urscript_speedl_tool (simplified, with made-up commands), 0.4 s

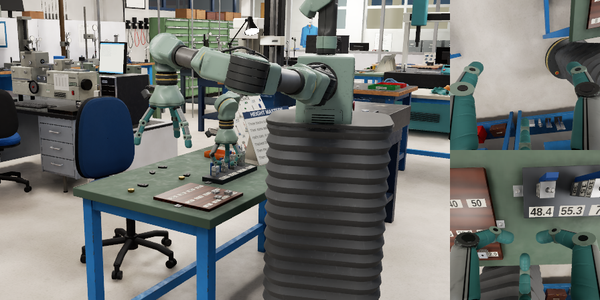R 9 505 2021, 1 100 0, 90 -1 43, 40, tips 0 -28 132, 24 14 132, -24 14 132. L -154 278 1395, 0 100 0, 22 0 97, 142, tips 0 82 147, 71 -41 147, -71 -41 147. Base. Camera 582, 0 22 98, 100 -1 0

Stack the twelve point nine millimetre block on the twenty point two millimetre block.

right: speedl(in_tool([-0.197, -0.079, 0.043, 0.01, 0.02, -0.02]), a=5)
right: rq_move(184)
right: set_thumb([0.000, 0.000, 0.000])
right: set_index([0.000, 0.000, 0.000])
right: set_middle([0.000, 0.000, 0.000])
left: speedl(in_tool([0.000, -0.001, 0.000, 0.00, 0.00, 0.00]), a=5)
left: rq_move(0)
left: set_thumb([0.000, 0.000, 0.000])
left: set_index([0.000, 0.000, 0.000])
left: set_middle([0.000, 0.000, 0.000])
set_base([0.000, 0.000, 0.000])
